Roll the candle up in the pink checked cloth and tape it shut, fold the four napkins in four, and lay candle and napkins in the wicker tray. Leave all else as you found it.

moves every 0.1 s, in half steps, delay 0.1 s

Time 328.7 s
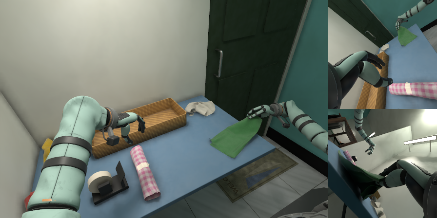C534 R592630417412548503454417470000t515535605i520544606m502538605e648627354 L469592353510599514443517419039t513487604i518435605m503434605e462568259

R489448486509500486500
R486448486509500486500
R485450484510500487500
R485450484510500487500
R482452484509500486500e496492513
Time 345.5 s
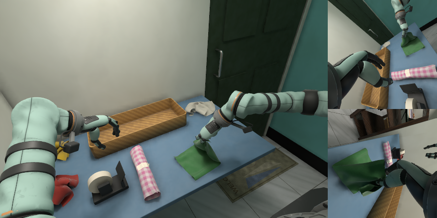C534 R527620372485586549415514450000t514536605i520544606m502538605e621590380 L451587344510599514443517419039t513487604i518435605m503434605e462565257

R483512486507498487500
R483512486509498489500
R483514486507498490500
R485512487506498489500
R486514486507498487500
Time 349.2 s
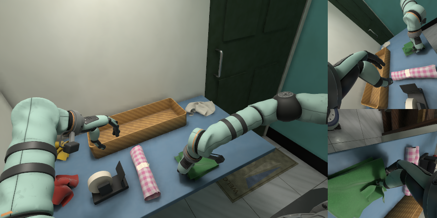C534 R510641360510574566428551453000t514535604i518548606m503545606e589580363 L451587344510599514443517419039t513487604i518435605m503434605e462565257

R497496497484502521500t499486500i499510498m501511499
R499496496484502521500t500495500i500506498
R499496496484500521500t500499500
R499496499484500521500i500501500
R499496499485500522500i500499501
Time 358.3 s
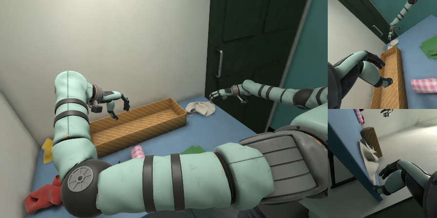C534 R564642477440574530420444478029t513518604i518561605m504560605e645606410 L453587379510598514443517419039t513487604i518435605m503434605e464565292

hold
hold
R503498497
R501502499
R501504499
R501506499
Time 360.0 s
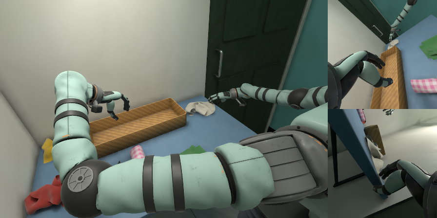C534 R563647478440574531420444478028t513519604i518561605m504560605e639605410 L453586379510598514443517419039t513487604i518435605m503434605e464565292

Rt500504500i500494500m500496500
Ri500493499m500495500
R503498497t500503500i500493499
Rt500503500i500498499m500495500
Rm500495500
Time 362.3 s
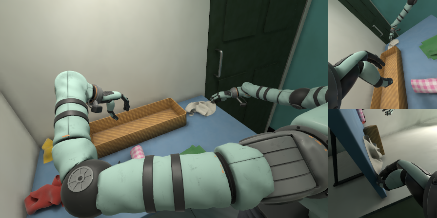C534 R564646479440574531420444478002t513536603i517552605m504547604e640605410 L453586379510598514443517419039t513487604i518435605m503434605e464565292

R504492499
Rt500502500i500499500m500499500
R506494497t500503499i500498499
hold
R503496497t500503499m500498500
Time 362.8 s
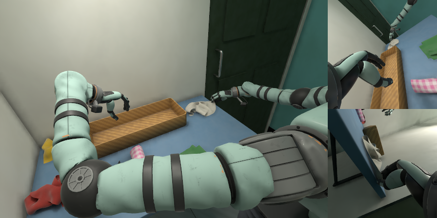C534 R565645479440574531420444478000t513538602i517550604m504547605e641605410 L453586379510598514443517419039t513487604i518435605m503434605e464565292

Rm500498499
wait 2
R503492497500502500500
R503486494
R503478494500504497500
R503474494
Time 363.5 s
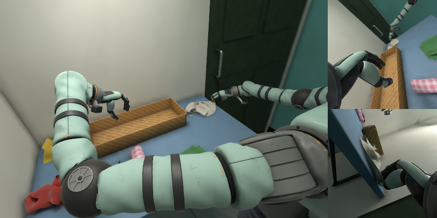C534 R565643478441575531419445480000t513538602i517550604m504547604e643606410 L453587379510598514443517420039t513487604i518435605m503434605e464565292

R504472493500504497500e525492506
R503472492499504496500
R502472493499504496500t500503499i500498500
R502472493500504497500
R502472493500504497500t500502499
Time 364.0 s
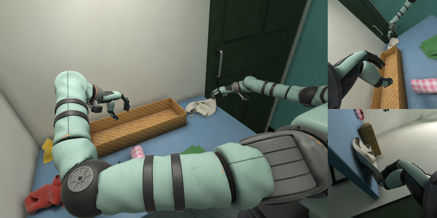C534 R565637477446577534416448484000t513538602i517550604m504547604e651604411 L453586379510598514443517419039t513487604i518435605m503434605e464565292

R502474493499504499500t500503499
R503478494499502499500
R504484496499502499500
R503490497
hold
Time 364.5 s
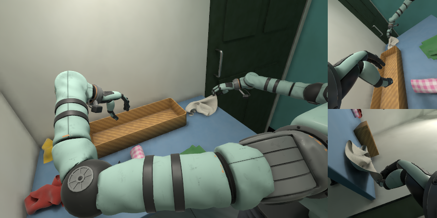C534 R565632476448579534415450487000t513538603i517550604m504547604e656602412 L453586379510598514443517419039t513487604i518435605m503434605e464565292

R501496499
hold
R501494499t500504498m500498499
R500486494501504499500i500497499
R499476493501506496500t500505498
R496462490502510493500
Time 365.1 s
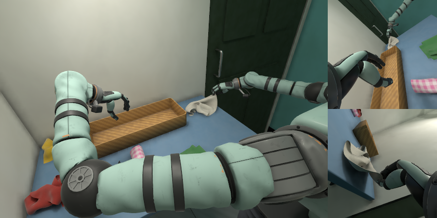C534 R565630476450579536414451488000t513538602i517550604m504547604e657601413 L453587379510598514443517419039t513487604i518435605m503434605e464565292

R493452487500514492500
R493448484500514492500t501507497i500496499m500497499e522430526
R495444483500516492500t501509496i500495498m500496498
R495444483499516493500t501511495i500493498m500495498
R493446482499516493500t501513494i500492497m500495498
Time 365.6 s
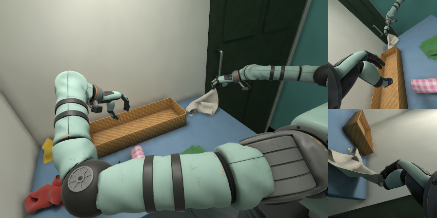C534 R563617473462582542409458500000t514539602i518549604m503546604e664584419 L453586379510598514443517419039t513487604i518435605m503434605e464565292

R493446482499516493500t502515493i499490497m500494498
R493444482499518493500t502516492i499490496
R493442482499518493500t501513494i499491496
R492444483499518493500t501506497i500495498m501499499
R492446483499520493500t500504499i500496499m501500500
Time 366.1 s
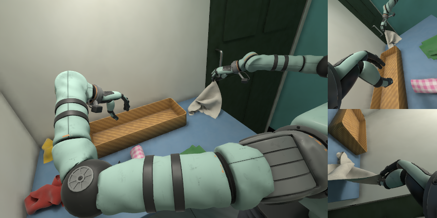C534 R561603468475585547408465515000t513541602i517549604m503543604e664575421 L453586379510598514443517419039t513487604i518435605m503434605e464565292

R495444483499520493500t500503499i500496499
R495446483499520493500
R493446482497520494500
R493446482497520494500
R495446480497520494500
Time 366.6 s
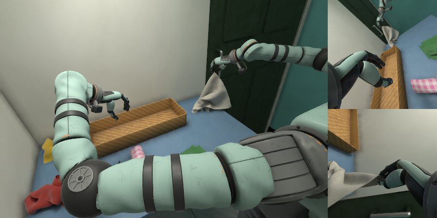C534 R559588464490587549410471533000t514541602i518550605m504544604e658568423 L453587379510598514443517419039t513487604i518435605m503434605e464565292

R495446480497520494500
R496446479497520494500
R497448480497520494500
R496448479497520494500
R498448477497522494500
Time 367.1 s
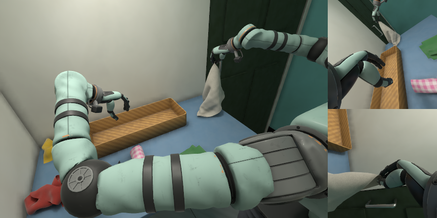C534 R558574459504588547417476551000t514541602i518550605m504544604e649558424 L453587379510599514443517419039t513487604i518435605m503434605e464565292

R499448476499522496500
R500448475497522497500
R502448476497522497500
R500450475497520497500t500505498i499495498m500498499
R502454476497520497500t500504499m500499500
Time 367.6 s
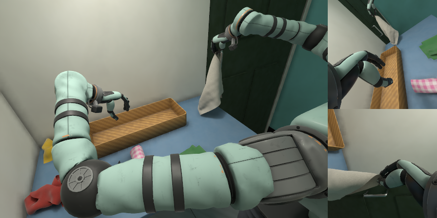C534 R557561452516589543429481568000t514541602i518550605m504544604e640546422 L453587379510599514443517419039t513487604i518435605m503434605e464565292

R503464480497516497500
R503472486499510499500
R503484492500506500500m500498499
hold
hold
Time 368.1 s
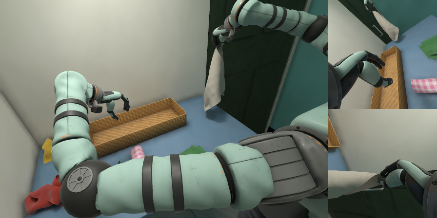C534 R557554448522589539437483575000t514541602i517551605m504544604e635537420 L453587379510598514443517419039t513487604i518435605m503434605e464565292

hold
hold
hold
hold
hold
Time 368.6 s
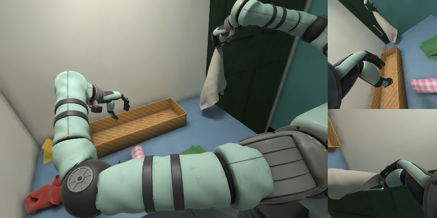C534 R557554448522589539437483575000t514541602i517551605m503544604e635537420 L453587379510598514443517419039t513487604i518435605m503434605e464565292

hold
hold
hold
R504498499
hold
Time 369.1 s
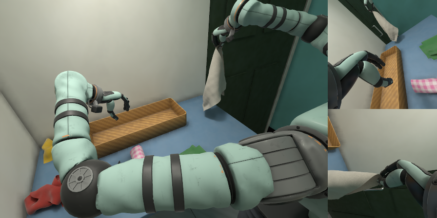C534 R557554448522589539437483575000t514541602i517551605m503544604e635537420 L453587379510598514443517419039t513487604i518435605m503434605e464565292

hold
hold
hold
hold
hold
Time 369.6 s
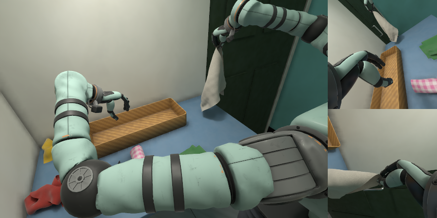C534 R557554448522589539437483575000t514541602i517551605m503544604e635537420 L453587379510598514443517419039t513487604i518435605m503434605e464565292

hold
hold
hold
hold
hold
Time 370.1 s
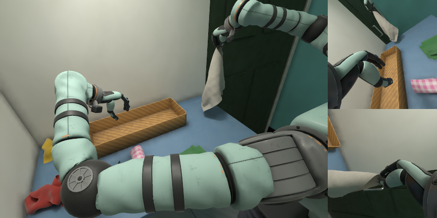C534 R557554448522589539437483575000t514541602i517551605m503544604e635537420 L453587379510598514443517419039t513487604i518435605m503434605e464565292

hold
hold
hold
hold
hold
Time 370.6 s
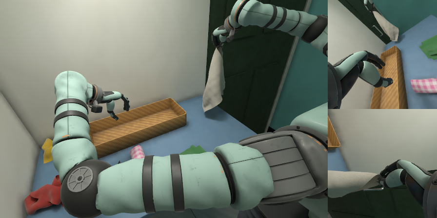C534 R557554448522589539437483575000t514541602i517551605m503544604e635537420 L453587379510598514443517419039t513487604i518435605m503434605e464565292

hold
hold
hold
hold
hold
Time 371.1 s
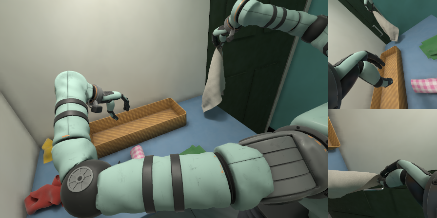C534 R557554448522589539437483575000t514541602i517551605m503544604e635537420 L453587379510598514443517419039t513487604i518435605m503434605e464565292

hold
hold
hold
hold
hold
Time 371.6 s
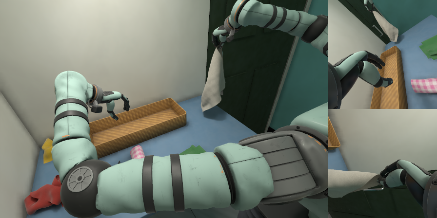C534 R557554448522589539437483575000t514541602i517551605m503544604e635537420 L453587379510598514443517419039t513487604i518435605m503434605e464565292

hold
hold
hold
hold
hold
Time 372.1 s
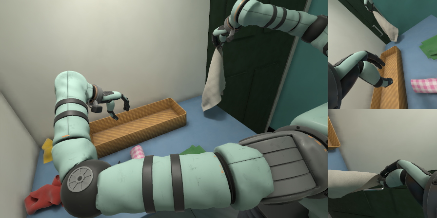C534 R557554448522589539437483575000t514541602i517551605m503544604e635537420 L453587379510598514443517419039t513487604i518435605m503434605e464565292

hold
hold
hold
hold
hold
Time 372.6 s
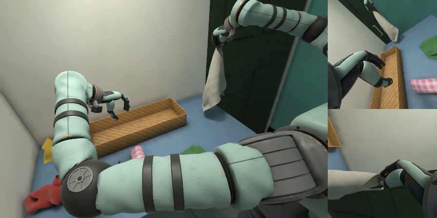C534 R557554448522589539437483575000t514541602i517551605m503544604e635537420 L453587379510598514443517419039t513487604i518435605m503434605e464565292

hold
hold
hold
hold
hold
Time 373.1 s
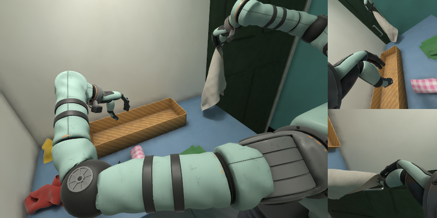C534 R557554448522589539437483575000t514541602i517551605m503544604e635537420 L453587379510598514443517419039t513487604i518435605m503434605e464565292

hold
hold
hold
R504498499501500496500
R504498499502498490500
R503496500502498484500
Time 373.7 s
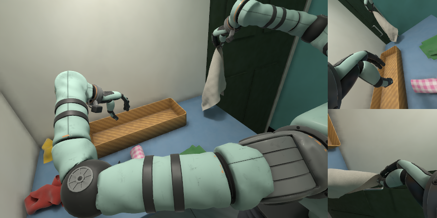C534 R558554449524589540436484575000t514541602i517551605m503544604e634537420 L453587379510598514443517419039t513487604i518435605m503434605e464565292

R503496500502498482500
R503498500503496480500
R503498500503496477500
R506498500503496477500
R504498499505494479500
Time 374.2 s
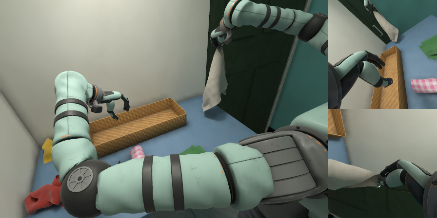C534 R558554449540581542432495573000t514541602i517551605m503544604e630535418 L453587379510598514443517419039t513487604i518435605m503434605e464565292

R503498500505494479500
R504498501503494477500
R504498499505492476500
R504498499506492477500
R506498500506494480500
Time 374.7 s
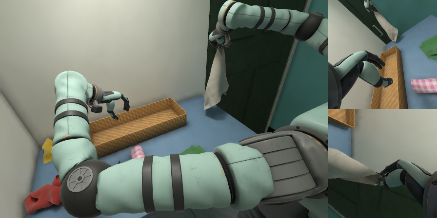C534 R559554450553569549427508568000t514541602i517551605m503544604e626534417 L453587379510598514443517419039t513487604i518435605m503434605e464565292

R506498500505492479500
R504498499506490477500
R504498499506492477500
R504500499505492479500
R506500500506490480500
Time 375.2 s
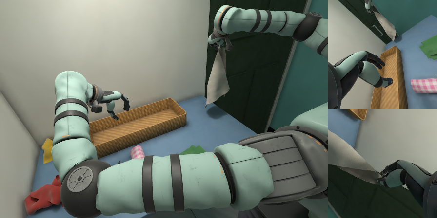C534 R559554450562554557425520563000t514541602i517550605m503544604e623534416 L453587379510598514443517419039t513487604i518435605m503434605e464565292

R506498500506490480500
R506498500506490480500
R504498499504492485500
R506498497503494489500
Rt500504498
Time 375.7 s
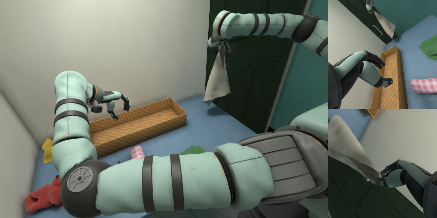C534 R560554451565540565424530558000t514541602i517550604m503544604e622535416 L453587379510598514443517419039t513487604i518435605m503434605e464565292

R504498499
hold
hold
hold
R503496497
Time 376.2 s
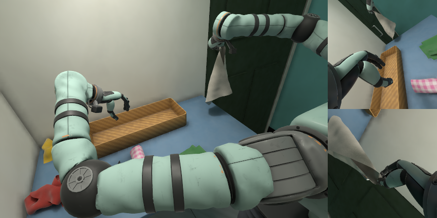C534 R560554451565539565424531557000t514541602i517550604m503544604e622535416 L453587379510598514443517419039t513487604i518435605m503434605e464565292

hold
hold
hold
hold
hold
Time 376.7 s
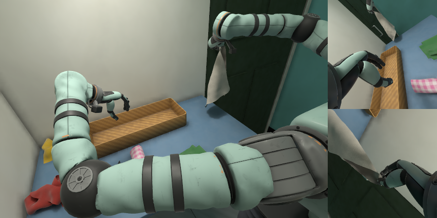C534 R560554451565539565424531557000t514541602i517550604m503544604e622535416 L453587379510598514443517419039t513487604i518435605m503434605e464565292

hold
hold
hold
hold
hold
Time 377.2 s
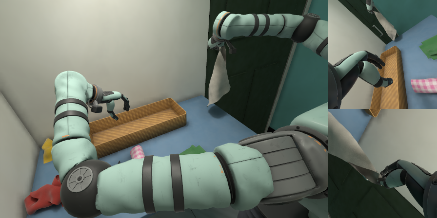C534 R560554451565539565424531557000t514541602i517550604m503544604e622535416 L453587379510598514443517419039t513487604i518435605m503434605e464565292

hold
hold
hold
hold
hold
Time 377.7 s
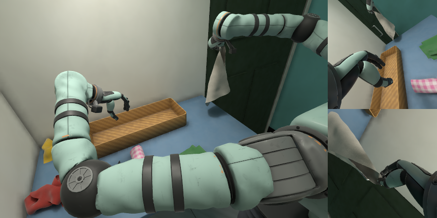C534 R560554451565539565424531557000t514541602i517550604m503544604e622535416 L453587379510598514443517419039t513487604i518435605m503434605e464565292

hold
hold
hold
hold
hold
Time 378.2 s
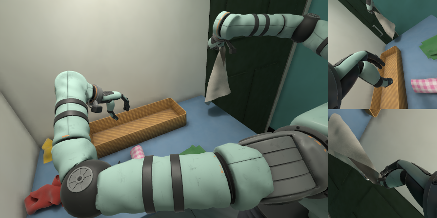C534 R560554451565539565424531557000t514541602i517550604m503544604e622535416 L453587379510598514443517419039t513487604i518435605m503434605e464565292

hold
hold
hold
hold
hold
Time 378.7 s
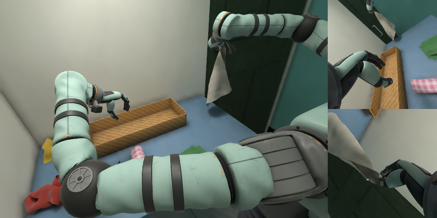C534 R560554451565539565424531557000t514541602i517550604m503544604e622535416 L453587379510598514443517419039t513487604i518435605m503434605e464565292

hold
hold
hold
hold
hold
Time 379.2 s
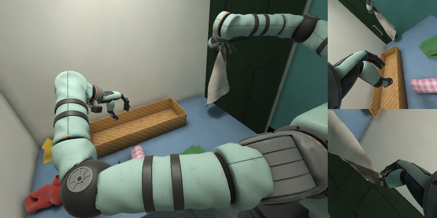C534 R560554451565539565424531557000t514541602i517550604m503544604e622535416 L453587379510598514443517419039t513487604i518435605m503434605e464565292

hold
hold
hold
hold
hold
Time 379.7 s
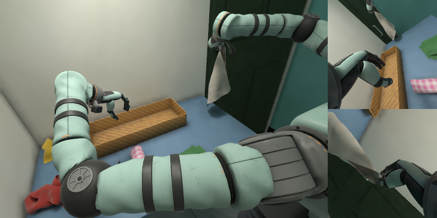C534 R560554451565539565424531557000t514541602i517550604m503544604e622535416 L453587379510598514443517419039t513487604i518435605m503434605e464565292

hold
hold
hold
hold
hold
